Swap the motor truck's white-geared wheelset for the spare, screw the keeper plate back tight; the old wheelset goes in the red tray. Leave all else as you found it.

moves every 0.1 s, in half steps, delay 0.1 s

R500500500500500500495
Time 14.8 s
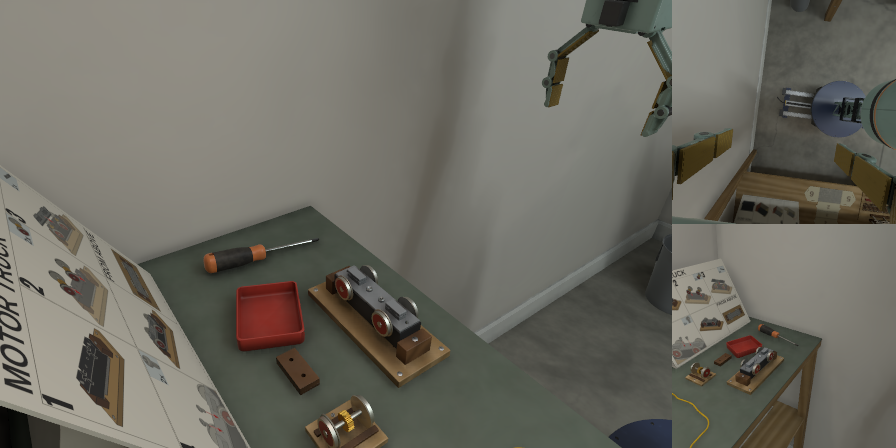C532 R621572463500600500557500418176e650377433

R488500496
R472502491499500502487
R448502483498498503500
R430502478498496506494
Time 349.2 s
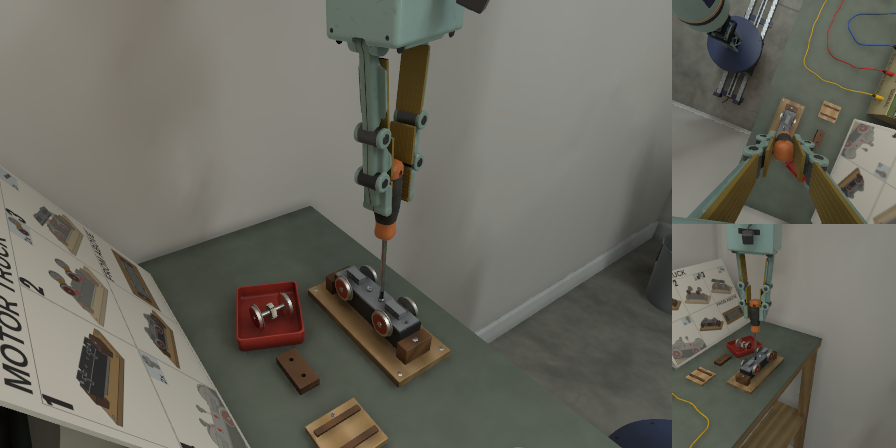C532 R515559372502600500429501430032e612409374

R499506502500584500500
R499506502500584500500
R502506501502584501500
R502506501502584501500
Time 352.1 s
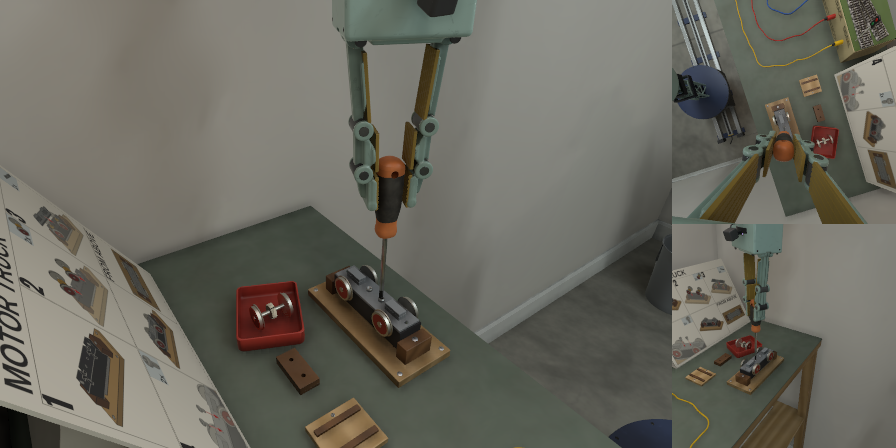C532 R515559372501600499403501476032e613409374

R500500500500418500500
R500500500501416498500
R500500500500416500500
R500500500500416500500
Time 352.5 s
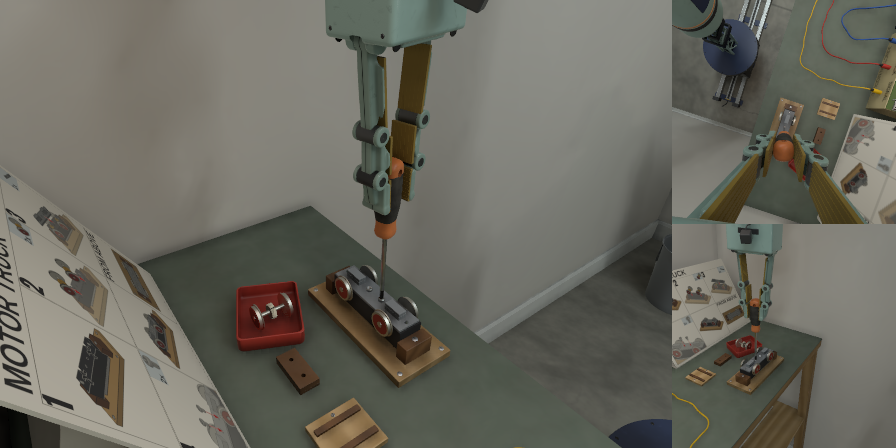C532 R515559372502600500442501419032e612409374

R500498500500416500500
R500498500500416500500
R500500500500416500500
R500500500500416500500
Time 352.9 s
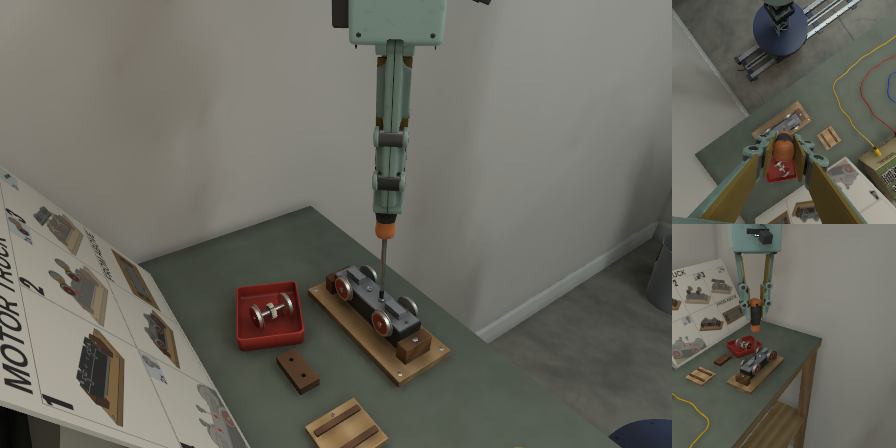C532 R515559372502600501501501400032e612409374

R500500500500418500500
R502500501500418500500
R502500501500416500500
R500500500500416500500
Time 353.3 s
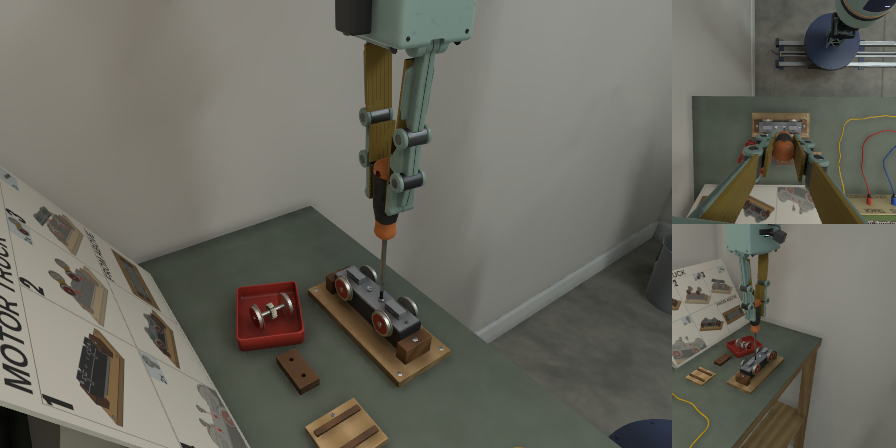C532 R515559372501600502553501415032e613409373

R500500500500418500500
R500500500500418500500
R500498500500420500500
R500498500500420500500
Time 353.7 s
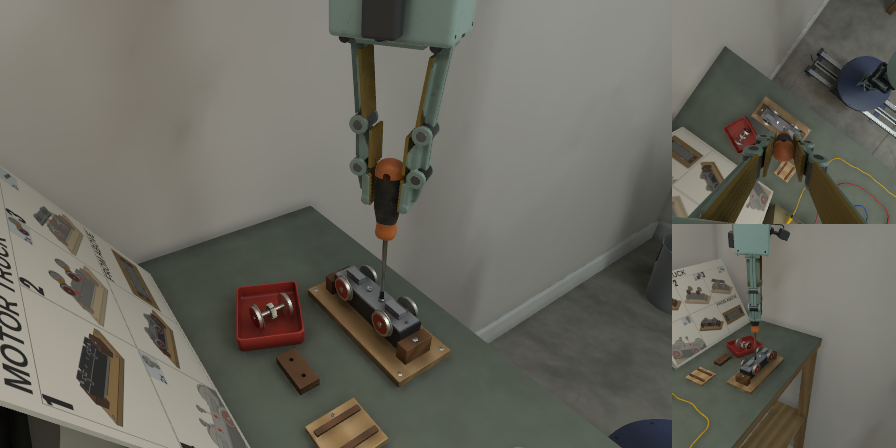C532 R515559372500600502592501462032e613408373

R498500499500420500500
R500500500500420500500
R500500500500420500500
R500500500500430500500
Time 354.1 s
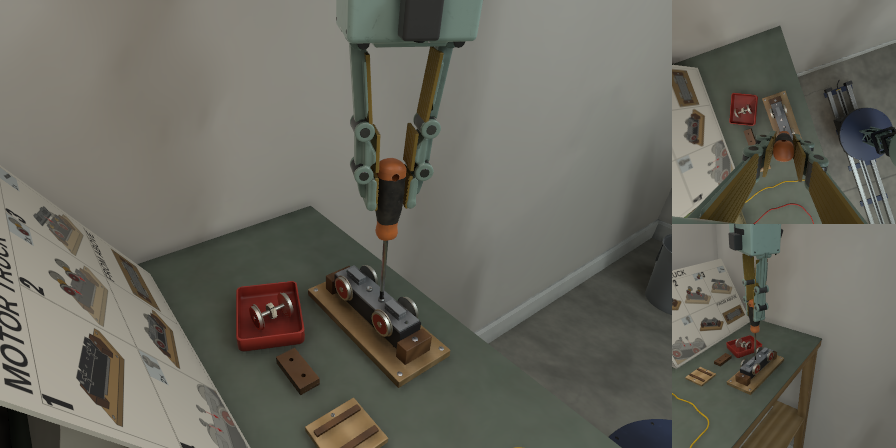C532 R515559372499600502598501521032e614408373

R500504500500458500500
R500508500500496500500
R500508500500540500500
R500508500500570500500
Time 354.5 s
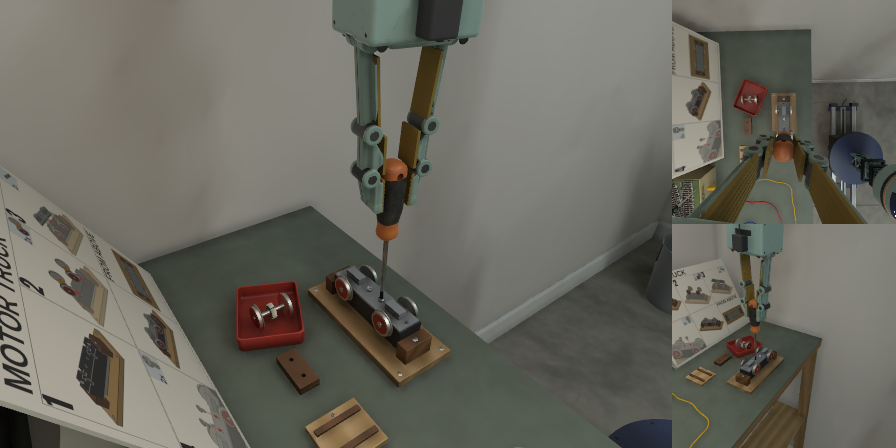C532 R515559372498600502594501534032e614408373

R499508502500558500500
R500506500500526500500
hold
R500506500
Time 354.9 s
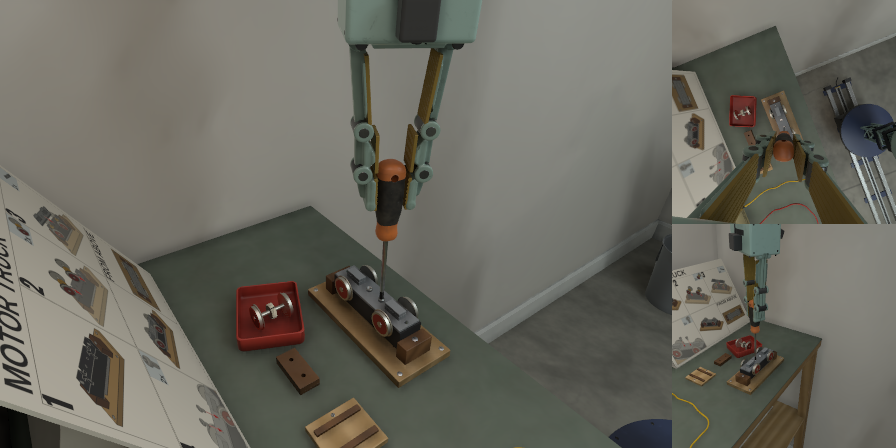C532 R515559372499600502600501509032e614408373

R500506500500502500500
R500506500500526500500
R500506500500558500500
R500506500500576500500
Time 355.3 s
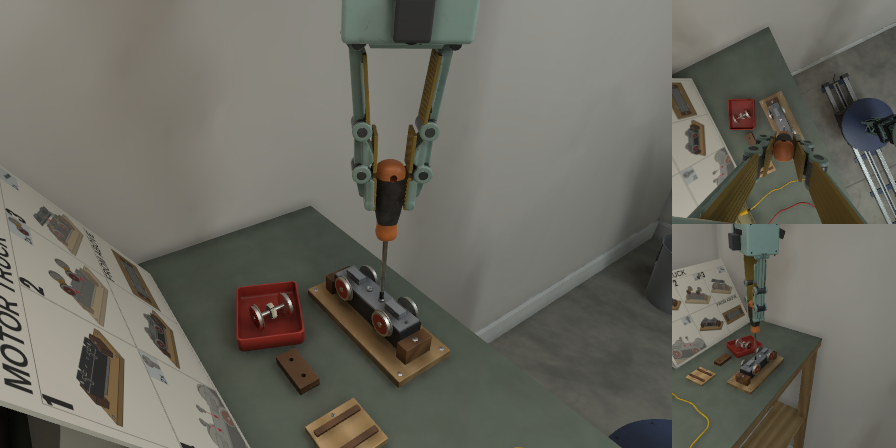C532 R515559372499600502600501496032e614408373

R500506500500576500500
R500506500500570500500
R500506500500566500500
R500506500500566500500
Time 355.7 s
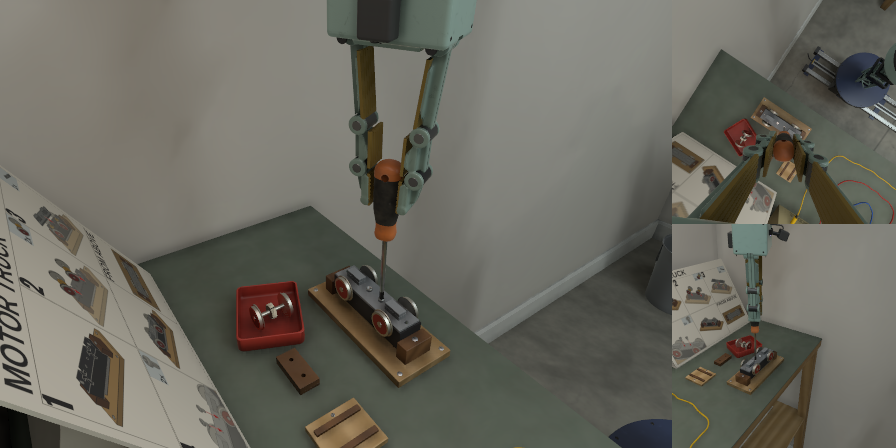C532 R515559372501600502584501446032e613409373

R500506500500568500500
R502506501500566500500
R502506501500566500500
R500506500500566500500
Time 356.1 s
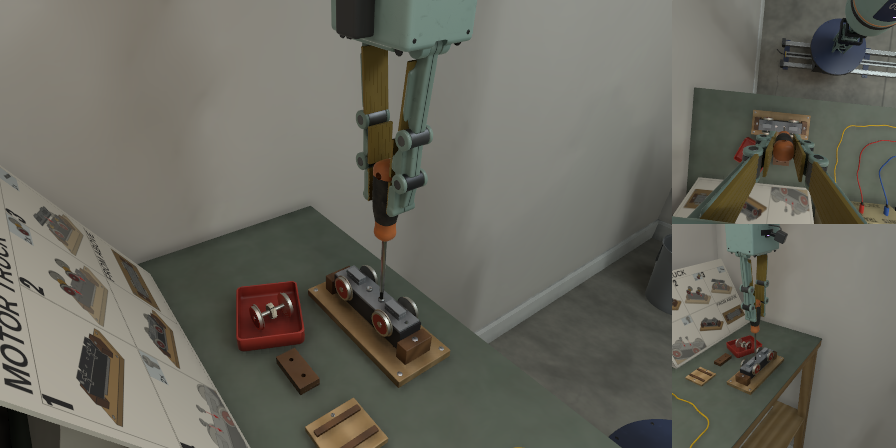C532 R515559372501600501549501413032e612409373

R500506500500566500500
R500506500500566500500
R502506501500566500500
R500506500500568500500
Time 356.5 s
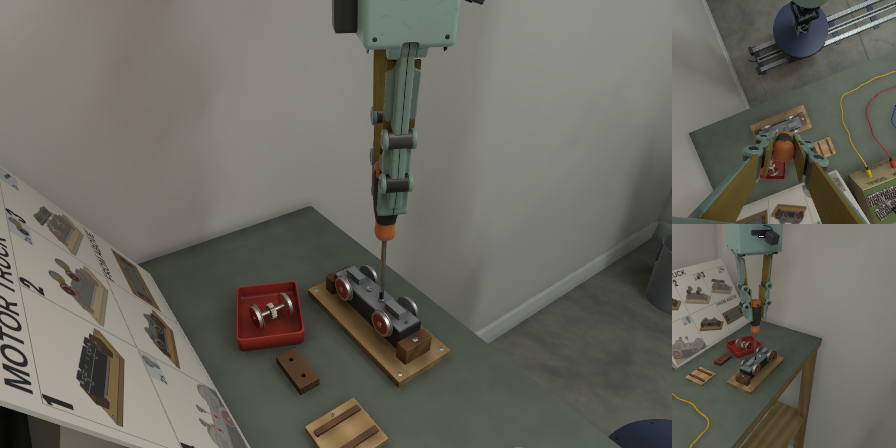C532 R515559372502600501503501400032e612410374

R500506500500568500500
R500506500500566500500
R500506500500566500500
R500506500500566500500
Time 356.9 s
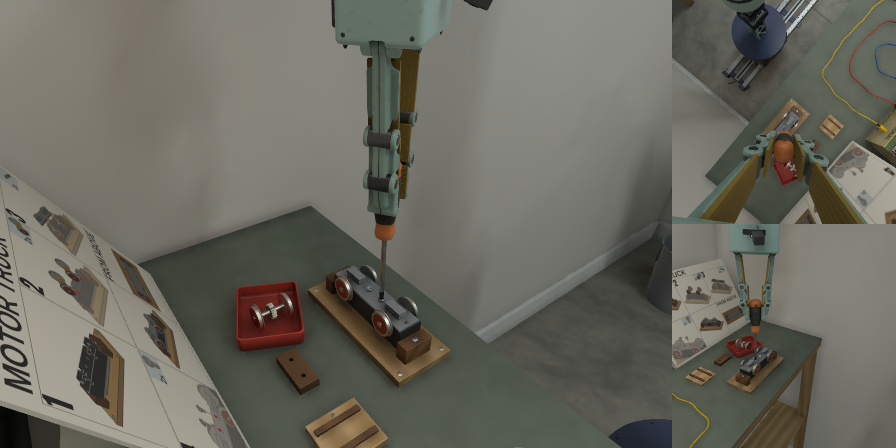C532 R515559372502600500456501410032e612410374

R500506500500568500500
R500506500500566500500
R500506500502550501500
R500506500500534500500
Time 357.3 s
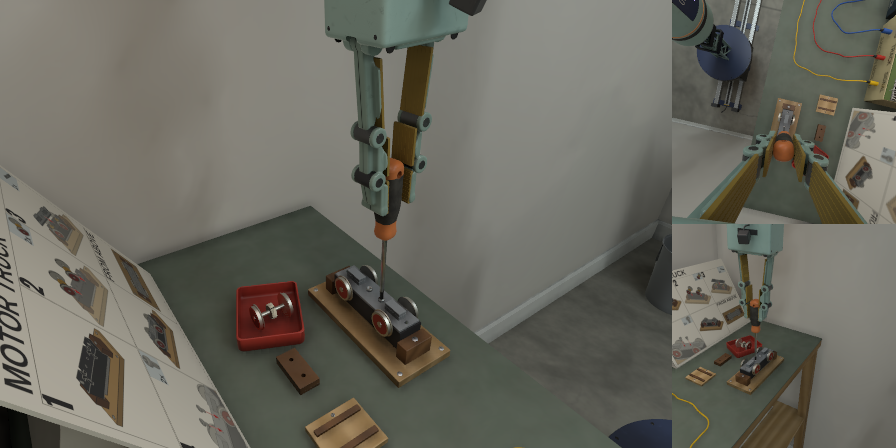C532 R515559372502600499421501439032e612409374

R500506500500526500500
R500506500500526500500
R500506500500526500500
R500506500500526500500
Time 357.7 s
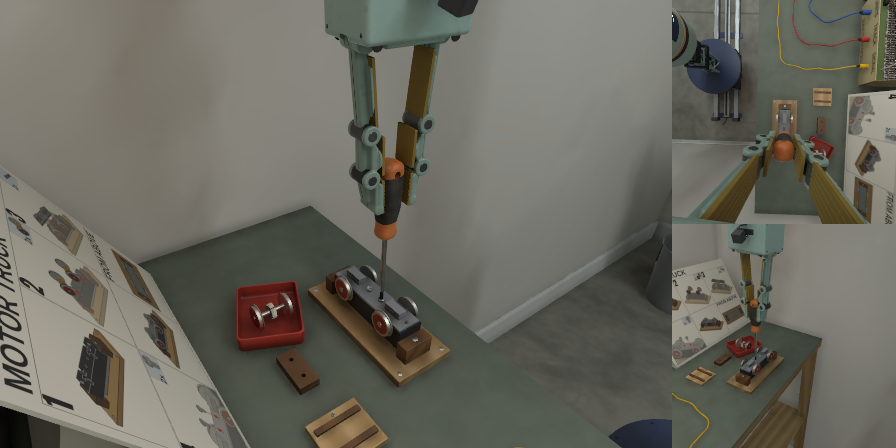C532 R515559372502600499411501454032e612409374

R500506500500526500500
R501506498502526501500
R501506498502526501500
R502506501500526500500
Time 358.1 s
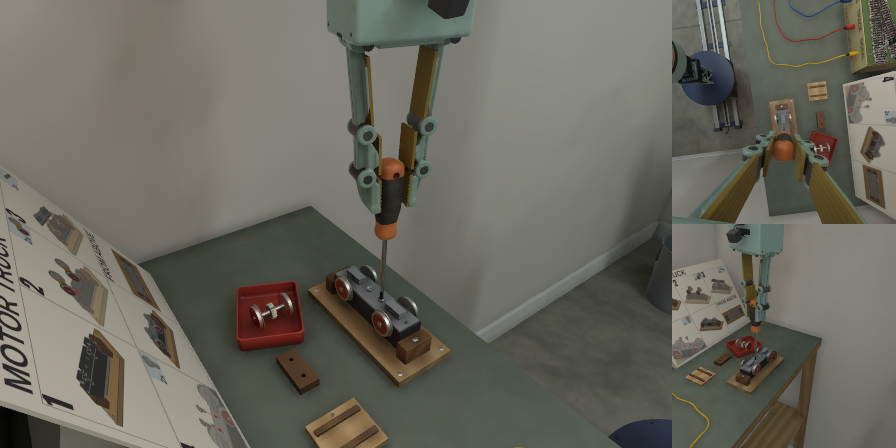C532 R515559372501600499405501469032e612409374

R499506502500526500500
R500506500500526500500
R500506500500526500500
R500506500500526500500
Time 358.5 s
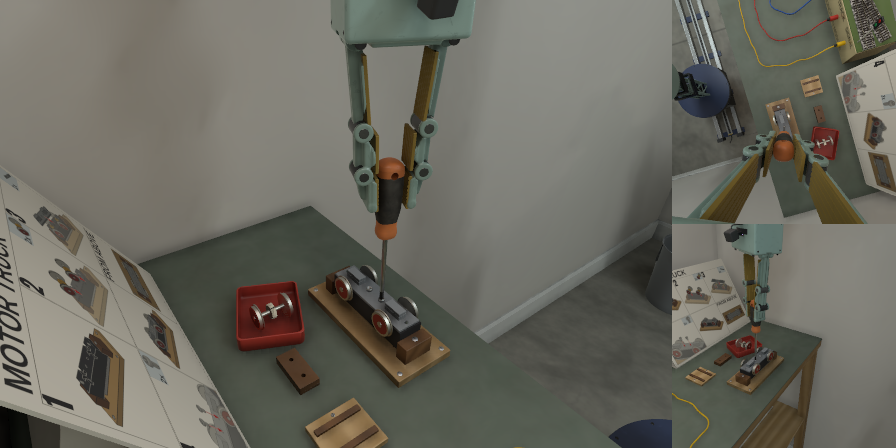C532 R515559372501600499401501484032e612409375

R500500500500500500500
hold
hold
hold
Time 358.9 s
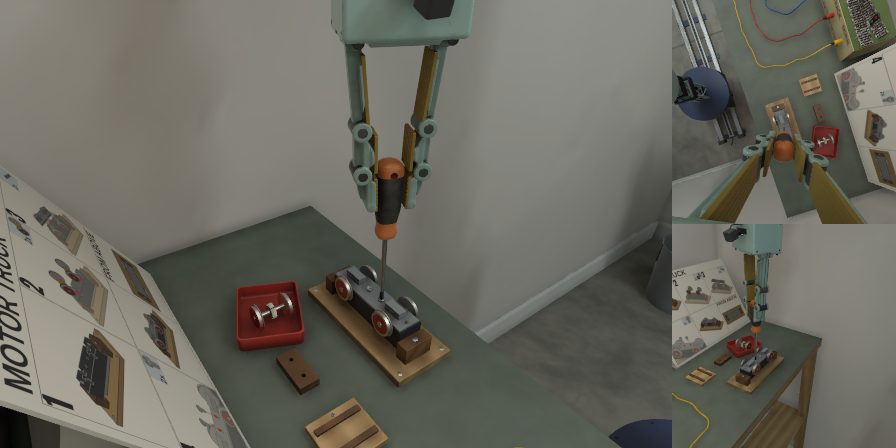C532 R515559372502600498401501486032e612409375

hold
R500502500
R500504500
R500506500500510500500
R500506500500522500500
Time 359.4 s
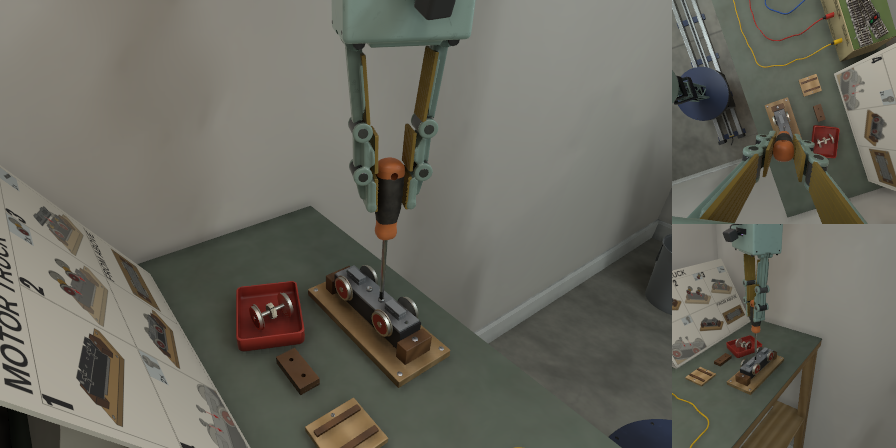C532 R515559372501600499401501487032e612409374

R500506500500528500500
R500506500500528500500
R500506500500522500500
hold
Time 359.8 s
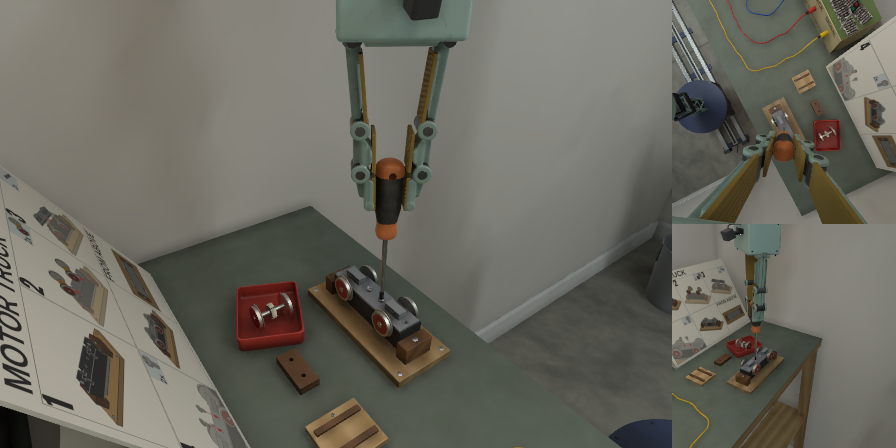C532 R515559372501600499400501503032e612409374

hold
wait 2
R500504500500500500500
R500500500500496500500
R500484500500498500500
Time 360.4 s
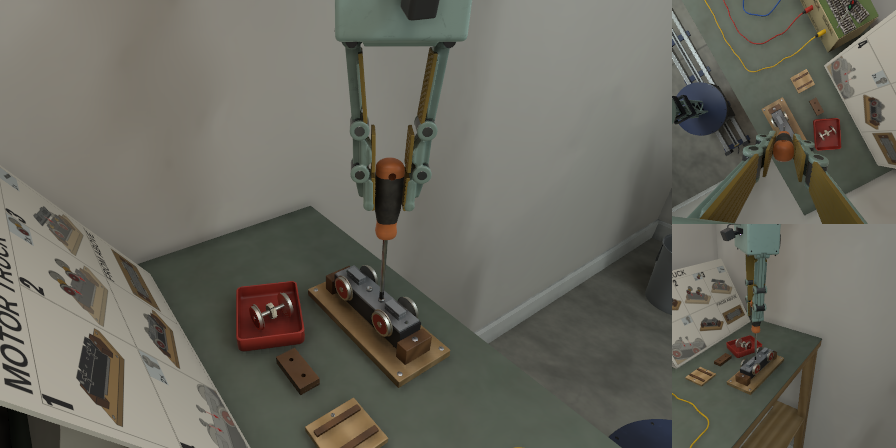C532 R515559372501600498400501504032e612409374

R503466507498504503500
R511466530487516518500
R518482554476524532500
R520496563472524534500
